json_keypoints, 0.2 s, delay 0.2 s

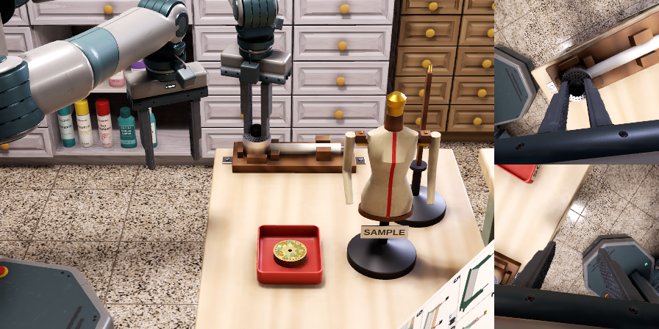R 554 -128 146, 0 0 -100, -84 -54 0, 70. L 656 101 82, 0 1 -100, 99 -12 0, 25. Camera 958 -1268 924, -19 81 -55, 98 22 -2
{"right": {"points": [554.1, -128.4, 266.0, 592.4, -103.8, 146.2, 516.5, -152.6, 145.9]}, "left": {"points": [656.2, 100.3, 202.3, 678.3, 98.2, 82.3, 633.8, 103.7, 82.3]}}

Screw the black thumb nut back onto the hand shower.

{"right": {"points": [554.2, -128.5, 265.9, 592.5, -103.8, 146.1, 516.5, -152.6, 145.7]}, "left": {"points": [656.6, 100.4, 202.3, 660.2, 91.1, 82.3, 651.8, 109.7, 82.3]}}
